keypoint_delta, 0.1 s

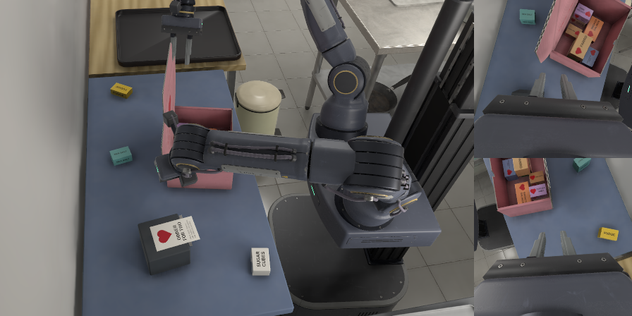R -111 774 1078, -3 86 -51, -100 1 9, 30. L -77 774 647, -17 87 46, 92 -2 38, 31. Base. Camera 926, 5 74 67, 100 -7 0

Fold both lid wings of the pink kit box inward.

R487503481509499502509497493 L475502479519498499515498514 B500500500
